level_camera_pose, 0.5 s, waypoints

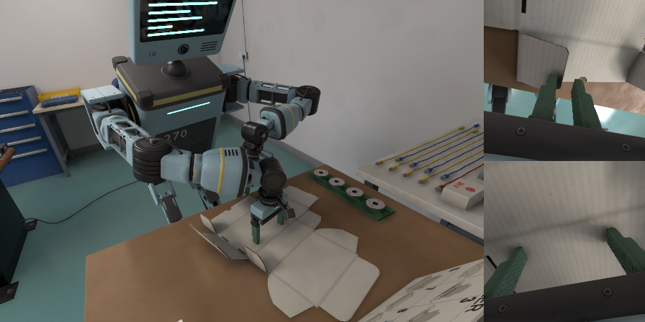R 35 559 602, -6 100 7, -73 0 -68, 100. L -37 513 760, -25 94 -24, -69 -35 -63, 20. Base. Camera 575, -4 46 89, 100 9 0
R509640400494600507427500432100 L491628440475594476431465437020 B500500500

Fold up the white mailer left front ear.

R508644400493599508426500432100 L494628457489599487427483434000
